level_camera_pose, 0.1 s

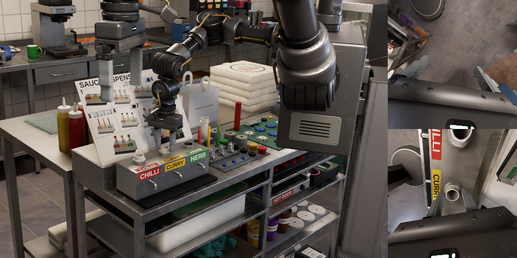R -79 610 1482, 0 100 0, -89 0 45, 43. L -123 223 825, 0 100 0, -30 0 -95, 110. Base. Camera 746, 1 34 94, 100 -3 0
R480653620500600500411500545043 L469556456500600500470500405110 B500500500

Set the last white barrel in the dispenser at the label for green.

R481650621
